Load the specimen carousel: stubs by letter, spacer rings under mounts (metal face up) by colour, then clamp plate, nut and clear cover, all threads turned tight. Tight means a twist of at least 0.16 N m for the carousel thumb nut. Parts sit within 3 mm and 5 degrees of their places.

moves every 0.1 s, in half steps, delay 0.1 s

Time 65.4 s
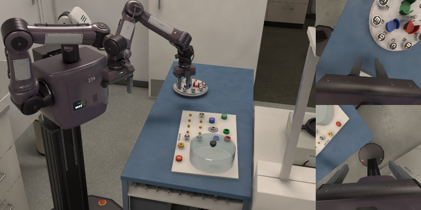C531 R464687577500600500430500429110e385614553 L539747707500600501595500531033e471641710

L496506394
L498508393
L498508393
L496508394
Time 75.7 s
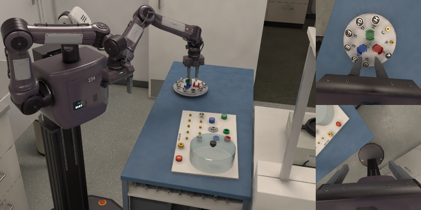C531 R464687577500600500430500429110e385614553 L553744734500600501597500522033e485646708

L508510399497504500500
L509514401
L509516401500502500500
L508518399
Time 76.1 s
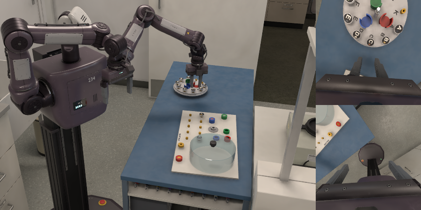C531 R464687577500600500430500429110e385614553 L556747712500600500598500521033e485646708

L508520399500502500500
L508522402
L508522402499502499500
L508522405499502499500
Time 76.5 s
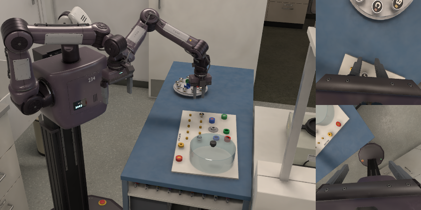C531 R464687577500600500430500429110e385614553 L559752687500600500598500519033e493652708

L507522412500504500500
L504520429e539530485
L503516448
L501510470
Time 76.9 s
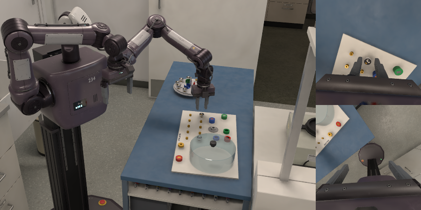C531 R464687577500600500430500429110e384615553 L561757671500600501598500518033e501658705

L498504487
hold
hold
hold
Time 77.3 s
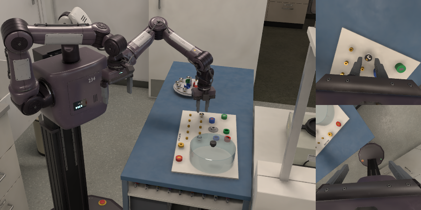C531 R464687577500600500430500429110e384615553 L561758669500600500598500518033e502660705

L497504500
L496512501
L496520501
L497520500
L499518501
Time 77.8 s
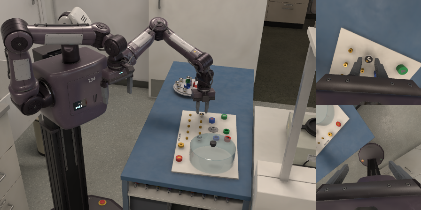C531 R464687577500600500430500429110e384615553 L561761669500600500598500517033e502661705

L499514501
L497508500
hold
hold
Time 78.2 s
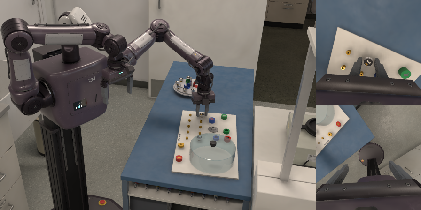C531 R464687577500600500430500429110e384615553 L561764669500600500598500518033e504663705

L496498501499500499466
hold
L497496500
hold
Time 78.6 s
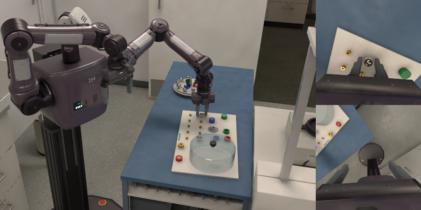C531 R464687577500600500430500429110e384615553 L561764669500600500598500518033e503662705

hold
hold
hold
hold
L497478500
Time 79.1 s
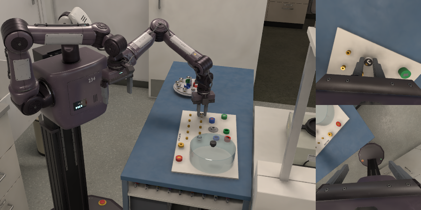C531 R464687577500600500430500429110e384615553 L561764669500600500598500518023e503662705

L497458506
L496448524
L495446545500498500500
L497450569500494500500
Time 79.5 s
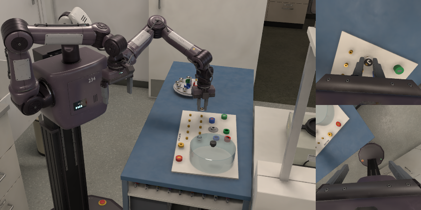C531 R464687577500600500430500429110e384615553 L561754675500600500598500518023e498656706

L497456586501490501500
L499464596500490500500
L501470598500492500500
L499476599500492500500
